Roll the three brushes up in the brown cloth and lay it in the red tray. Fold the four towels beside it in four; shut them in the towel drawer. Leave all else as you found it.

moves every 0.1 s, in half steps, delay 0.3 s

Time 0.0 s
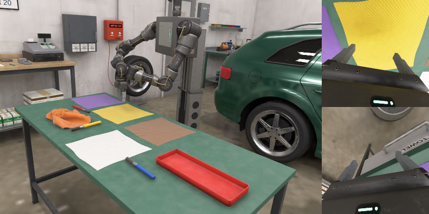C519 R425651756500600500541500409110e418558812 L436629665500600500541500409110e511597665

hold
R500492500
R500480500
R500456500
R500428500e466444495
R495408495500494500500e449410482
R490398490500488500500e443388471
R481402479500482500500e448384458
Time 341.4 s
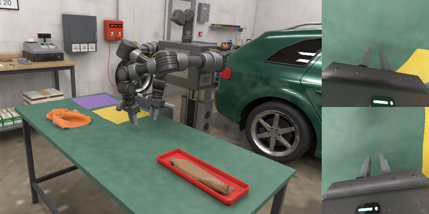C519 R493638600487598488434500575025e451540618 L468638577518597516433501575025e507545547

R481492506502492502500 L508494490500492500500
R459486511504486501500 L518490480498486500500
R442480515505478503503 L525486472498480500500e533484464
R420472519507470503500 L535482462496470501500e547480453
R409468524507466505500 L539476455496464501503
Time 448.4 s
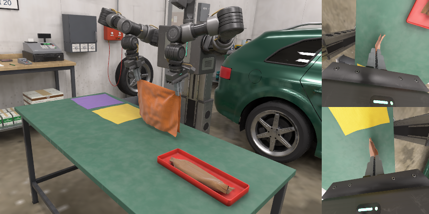C519 R470581609523596515570473566002e419497647 L525585552516596522430527434003e569496518

hold
L500500500
hold
hold
hold
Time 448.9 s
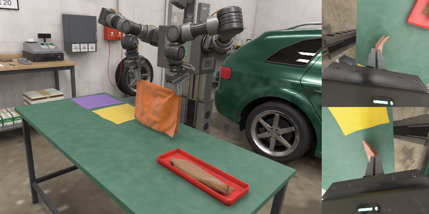C519 R470581609523596515570473566002e419497647 L525585552517596523430528434003e568496518

hold
hold
hold
hold
hold
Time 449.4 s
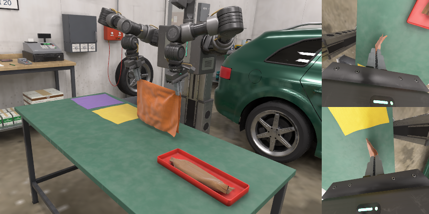C519 R470581609523596515570473566002e419497647 L525585552517596523430528434003e568496518

hold
hold
hold
hold
hold
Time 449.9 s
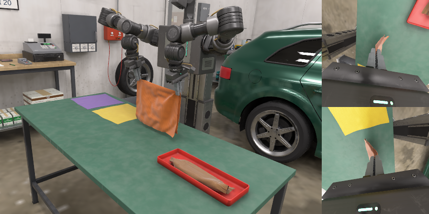C519 R470581609523596515570473566002e419497647 L525585552517596523430528434003e568496518

hold
hold
hold
hold
hold
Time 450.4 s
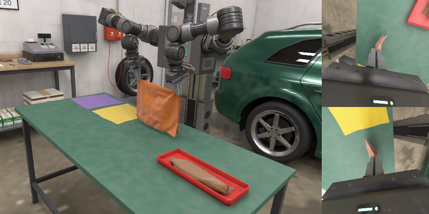C519 R470581609523596515570473566002e419497647 L525585552517596523430528434003e568496518

hold
hold
hold
hold
hold
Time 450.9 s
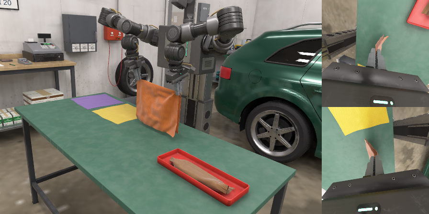C519 R470581609523596515570473566002e419497647 L525585552517596523430528434003e568496518

R505500505502500498500 L505500505
R511502512 L511502512502500498500
R523506522505500495500 L523506522505500495500
R531510530507500492500 L531510530509500492500
R539514539508500490500 L539514539510500492500
R542516542510500490500 L544518542510500490500
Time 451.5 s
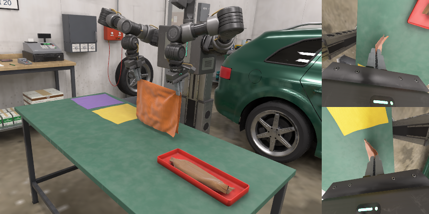C519 R472582611524596516570471566002e419498647 L526585553518596523430529434003e569497518

R544518542510500490500 L544520542508500490500
R541520540510500490500 L541522540508500490500e505516493
R536524535 L536524533507500494500
R526524525 L526526525
R505522503 L505524503500500500500
